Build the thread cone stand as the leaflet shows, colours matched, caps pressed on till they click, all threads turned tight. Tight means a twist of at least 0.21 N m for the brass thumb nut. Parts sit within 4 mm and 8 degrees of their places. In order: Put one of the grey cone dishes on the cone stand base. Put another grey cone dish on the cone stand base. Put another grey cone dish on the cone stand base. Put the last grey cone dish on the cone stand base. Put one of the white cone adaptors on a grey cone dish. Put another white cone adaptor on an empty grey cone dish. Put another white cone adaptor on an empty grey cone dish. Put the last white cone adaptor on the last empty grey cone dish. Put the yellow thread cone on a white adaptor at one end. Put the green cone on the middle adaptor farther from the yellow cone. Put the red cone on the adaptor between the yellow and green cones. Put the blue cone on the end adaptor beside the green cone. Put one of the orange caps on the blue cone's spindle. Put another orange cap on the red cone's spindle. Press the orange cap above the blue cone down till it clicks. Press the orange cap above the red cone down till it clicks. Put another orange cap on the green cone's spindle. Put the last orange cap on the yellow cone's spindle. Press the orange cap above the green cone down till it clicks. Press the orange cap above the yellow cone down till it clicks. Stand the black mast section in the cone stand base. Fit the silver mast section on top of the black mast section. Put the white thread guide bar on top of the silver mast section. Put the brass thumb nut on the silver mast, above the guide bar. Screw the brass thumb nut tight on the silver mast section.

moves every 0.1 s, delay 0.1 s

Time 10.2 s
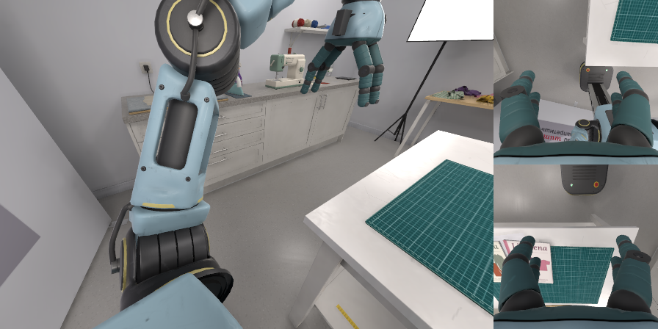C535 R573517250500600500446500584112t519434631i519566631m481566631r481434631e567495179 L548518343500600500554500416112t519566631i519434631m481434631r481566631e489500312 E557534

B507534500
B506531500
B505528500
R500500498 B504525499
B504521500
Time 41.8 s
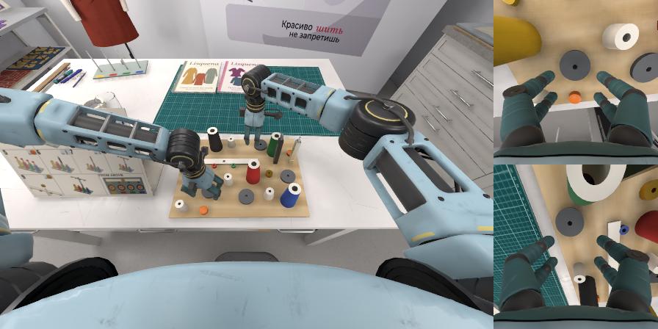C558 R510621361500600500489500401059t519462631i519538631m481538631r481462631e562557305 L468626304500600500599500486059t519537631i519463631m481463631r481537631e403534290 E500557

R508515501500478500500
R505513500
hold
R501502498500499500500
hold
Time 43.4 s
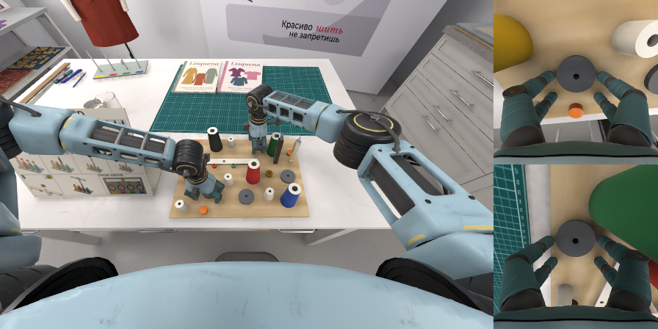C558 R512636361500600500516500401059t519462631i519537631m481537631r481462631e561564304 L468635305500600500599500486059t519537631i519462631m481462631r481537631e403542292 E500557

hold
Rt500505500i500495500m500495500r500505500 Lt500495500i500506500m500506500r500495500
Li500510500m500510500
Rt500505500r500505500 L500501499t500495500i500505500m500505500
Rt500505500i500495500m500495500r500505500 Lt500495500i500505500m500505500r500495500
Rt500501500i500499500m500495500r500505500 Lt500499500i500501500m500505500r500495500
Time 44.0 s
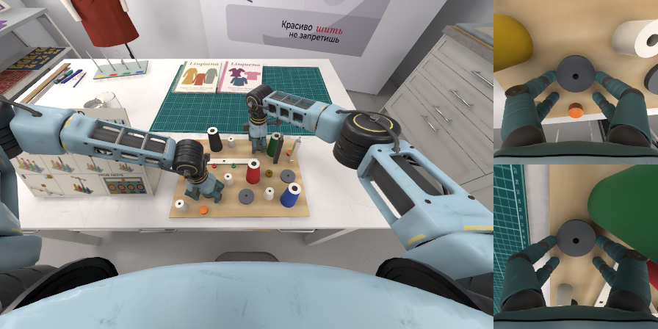C558 R512636361500600500516500401052t519466631i519535631m481534631r481466631e561564304 L468635305500600500599500486051t519533631i519466631m481466631r481535631e403542292 E500557

Rt500499500m500495500r500505500 Lr500495500
Rt500501500m500499500r500501500 Lt500501500m500505500r500495500
Rt500505499i500494499m500496499r500504499 Lt500496499i500506499m500505499r500496499
Rr500503499 Lt500495499
Rm500496500
Rm500497500r500503500 Lt500495500i500506499
Lt500496500m500502500r500497500
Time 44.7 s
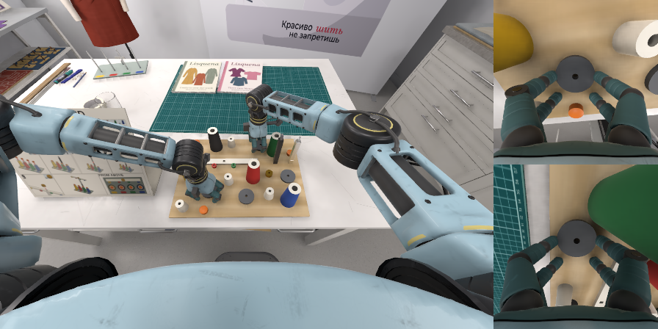C558 R512636361500600500516500401050t519468631i519535631m481529630r481472630e561564304 L468635305500600500599500486049t519532631i519467631m481471631r481529630e403542292 E500557

Lm500502500
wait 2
R500491500
R500480500
R500462499
R501447498
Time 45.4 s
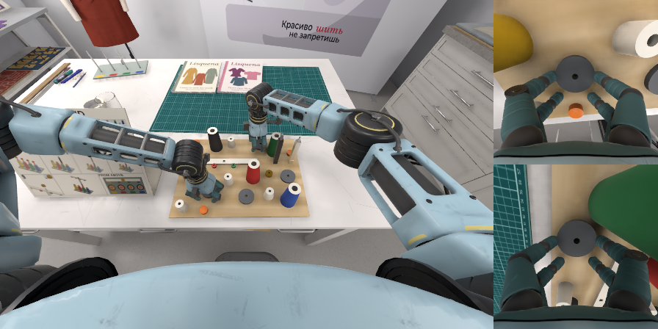C558 R512633361500600500516500401050t519468631i519535631m481528630r481474630e561563304 L468635305500600500599500486049t519532631i519467631m481473631r481527630e403542292 E500557

R501434499
R502426498 L501499499
R506424495 L501492499
R511427490499497500500 L502481499
R518442486499483500500 L507465504500498500500
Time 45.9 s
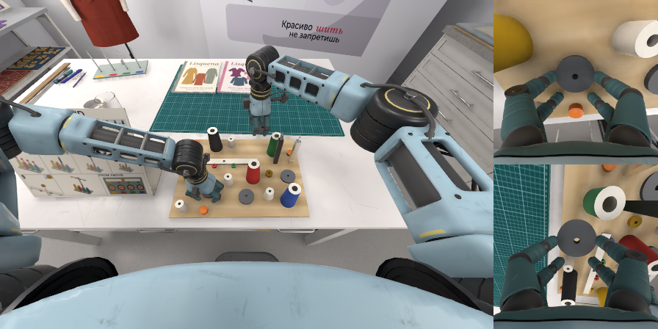C558 R513607361500600501516501401050t519468631i519535631m481527630r481474630e566551305 L468635305500600500599500486049t519532631i519467631m481473631r481527630e403542292 E500557

R522459482499466500500 L515453511500494500500
R526476480500452500500 L529451523500489500500
R529486479500444500500 L542456534500485500500
R533494477500441499500 L551460541500482500500e547484523
R535498475499440499500 L555463543500480500500
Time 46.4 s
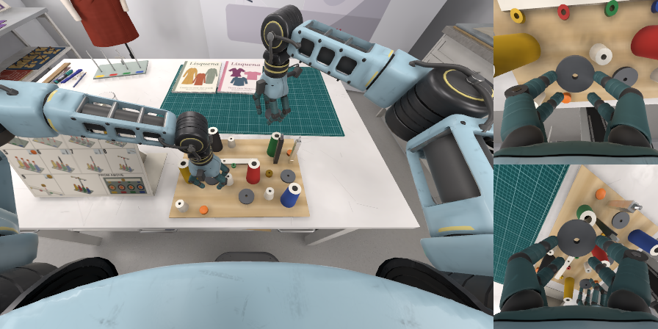C558 R521590355500600501560501420050t519468631i519535631m481527630r481474630e579543303 L476618312500600500600500496049t519532631i519467631m481473631r481527630e407535293 E500557

R535501473499441499500 L555463542500480500500
R534501472499443499500 L552464540500481499500
R529501476499451500500 L544470534501484499500
R523501481499462500500 L533477526501487499500
R513501489499477500500 L519487516
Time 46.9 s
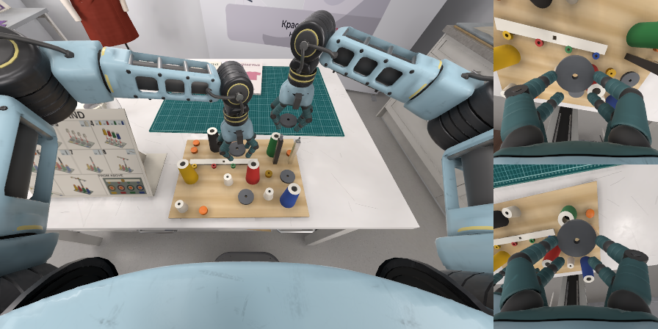C558 R535590344500600501600500491050t519468631i519535631m481527630r481474630e594545296 L497603329500600499597501523049t519532631i519467631m481473631r481527630e428531301 E500557

hold
R500500497 L501498502
hold
hold
hold
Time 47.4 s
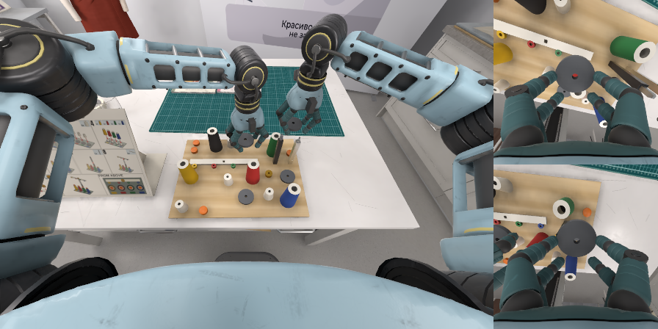C558 R539590341500600500599500511050t519468631i519535631m481527630r481474630e598546294 L503600334500600499595500530049t519532631i519467631m481473631r481527630e434530302 E500557

hold
hold
R498499500 L498500499
hold
L498500498
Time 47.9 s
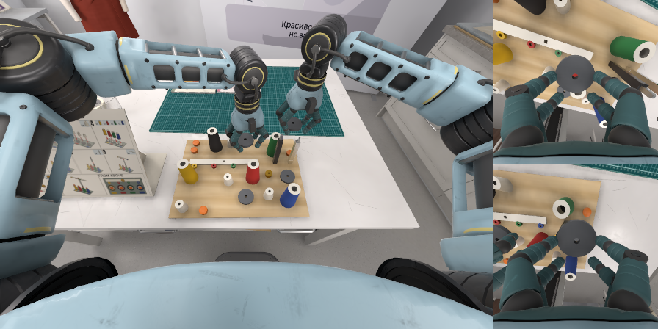C558 R538590342500600500599500511050t519468631i519535631m481527630r481474630e598546294 L502600334500600500595500530049t519532631i519467631m481473631r481527630e434530302 E500557

hold
hold
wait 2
B499497502
B496492506
B493485510
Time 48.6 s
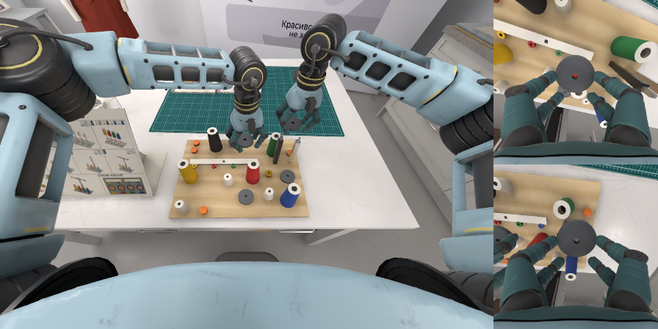C558 R538590342500600500599500511050t519468631i519535631m481527630r481474630e598546294 L502600334500600500595500530049t519532631i519467631m481473631r481527630e434530302 E500557

B491479514
B489474518
R502500498 B487468521
B484463525
B482458529
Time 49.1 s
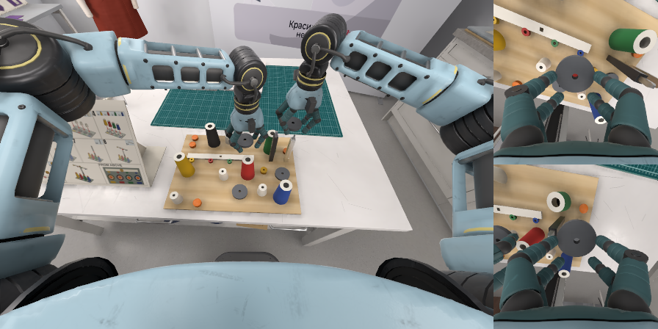C558 R538590342500600500599500511050t519468631i519535631m481527630r481474630e598545294 L502600333500600500595500530049t519532631i519467631m481473631r481527630e434530302 E500557

B480453532
B479449535
B478445537
B476441540
B475438542
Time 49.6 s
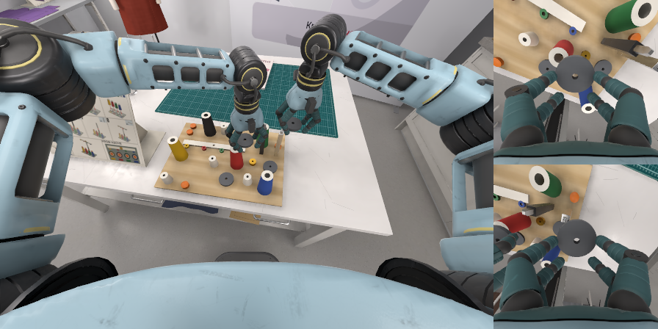C558 R538590342500600500599500511050t519468631i519535631m481527630r481474630e598546294 L502600334500600500595500530049t519532631i519467631m481473631r481527630e434530302 E500557

B474435544
B473433545
B473432546
B473431546
B472431547
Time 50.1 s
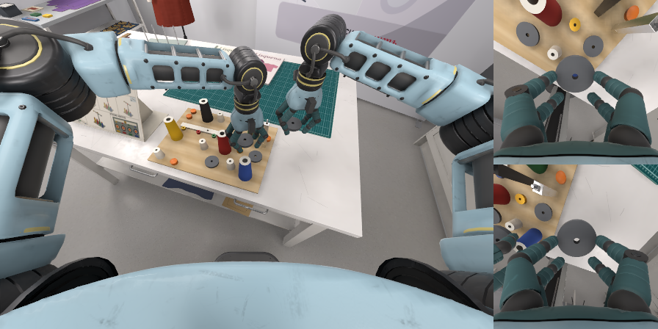C558 R538590342500600500599500511050t519468631i519535631m481527630r481474630e598546295 L502600334500600500595500530049t519532631i519467631m481473631r481527630e434530302 E500557

R500500500 B472431547
B473431547
B473432546
B473434544
B474437542
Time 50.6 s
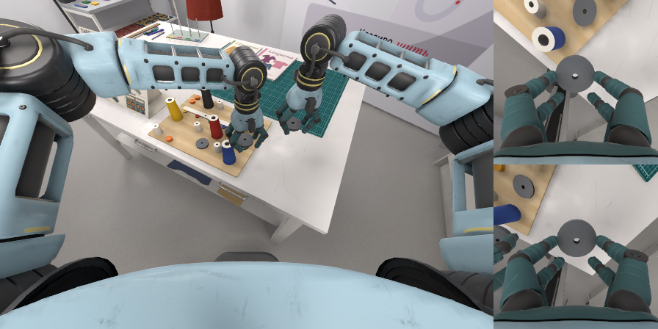C558 R538590342500600500599500511050t519468631i519535631m481527630r481474630e598546295 L502600334500600500595500530049t519532631i519467631m481473631r481527630e434530302 E500557

B476440541
B477443539
L498500500 B478446537
B480450534
B482455530
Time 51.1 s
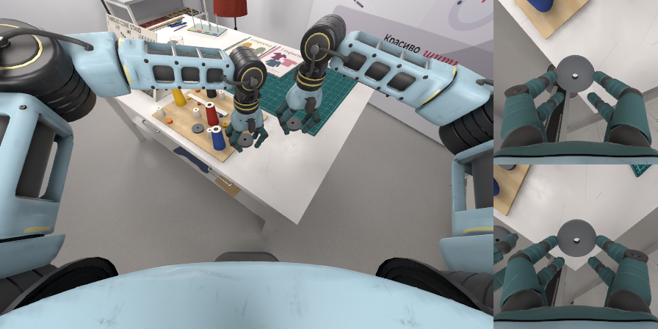C558 R538590342500600500599500511050t519468631i519535631m481527630r481474630e597546295 L502600334500600500595500530049t519532631i519467631m481473631r481527630e434530302 E500557

B483460527
B485466524
B487471520
B490477516
B492482512
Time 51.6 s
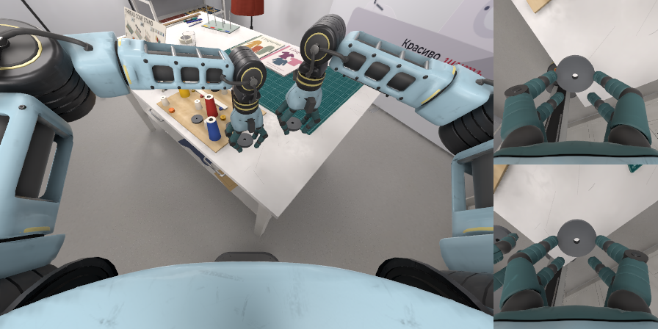C558 R538590342499600500599501511050t519468631i519535631m481527630r481474630e597546295 L502600334500600500595500530049t519532631i519467631m481473631r481527630e433531302 E500557

B495488508
hold
B500498502
B500497502
B501493503
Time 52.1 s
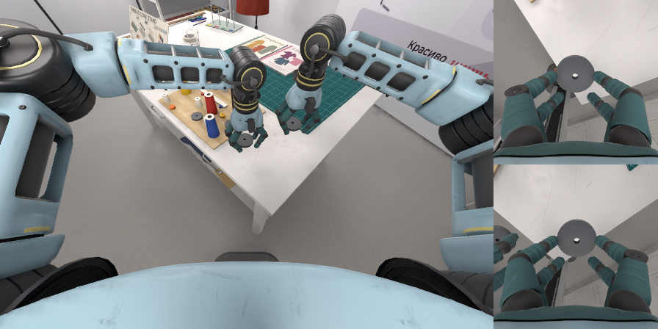C558 R538590342499600500599501511050t519468631i519535631m481527630r481474630e597546295 L502600334500600500595500530049t519532631i519467631m481473631r481527630e433531302 E500557

B501490504
B501487506
B501484507
B502481508
B503478510
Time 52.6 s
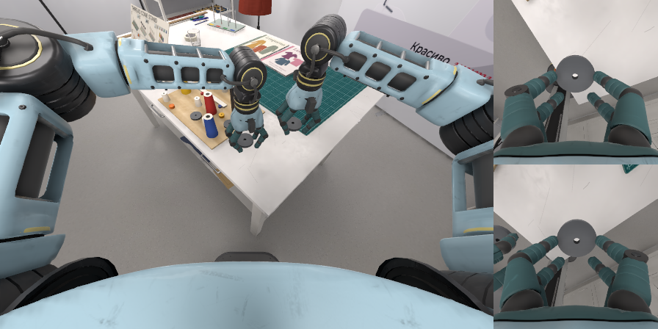C558 R538590342500600500599500511050t519468631i519535631m481527630r481474630e599546295 L502600334500600500595500530049t519532631i519467631m481473631r481527630e435530302 E500557

B503475512
B503472513
B504469514
B504466515
B504463516
